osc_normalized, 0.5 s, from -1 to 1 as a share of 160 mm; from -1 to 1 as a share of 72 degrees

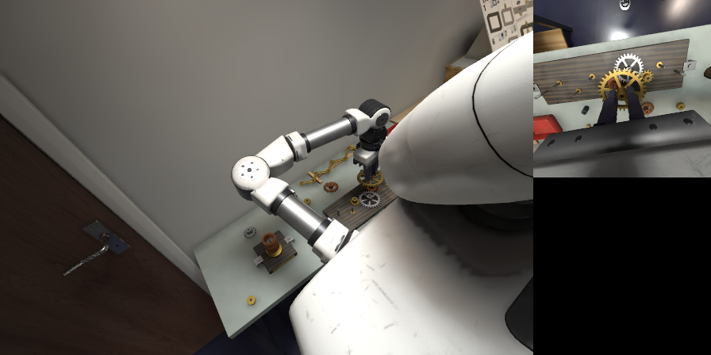R 507 -279 125, -1 1 -100, -2 100 1, 17. Base. Camera 148 202 746, 68 -26 -68, -56 -79 -26

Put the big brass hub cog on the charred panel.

[-0.085, -0.412, -0.256, -0.002, 0.002, -0.010, 1.00, 0.000, 0.000, 0.000]
